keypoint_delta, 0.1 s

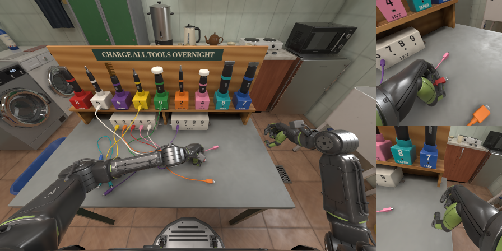R 337 443 345, -43 89 17, 28 -5 96, 17, tips 17 25 107, 17 69 107, 6 44 74, -10 40 66, -21 39 60. L 65 560 306, 40 91 -10, -31 3 -95, 3, tips 19 -33 106, 19 -58 109, 6 -43 68, -10 -40 60, -21 -40 55. Base. Head 0 46. Camera 556, 0 72 70, 100 0 0

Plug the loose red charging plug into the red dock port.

R500500500499501496502500505t500500500i500500500m500500499r500500500l500500499 L500501500501500504499501496t503471479i507528476m500500497r500499497l500500498 B500500500 E499500
